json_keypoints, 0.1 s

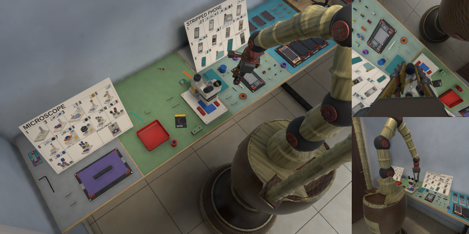R 399 -156 1028, 11 -2 -99, -54 84 -8, 25. Base. Camera 119 619 2092, 29 -35 -89, -73 -68 3
{"arm": {"points": [386.3, -152.9, 1147.3, 411.0, -174.6, 1029.8, 386.9, -137.3, 1026.3]}, "base": [0.0, 0.0, 0.000]}

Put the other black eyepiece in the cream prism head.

{"arm": {"points": [382.9, -120.9, 1178.9, 416.4, -132.1, 1063.8, 401.5, -119.3, 1059.9]}, "base": [0.0, -0.1, 0.000]}
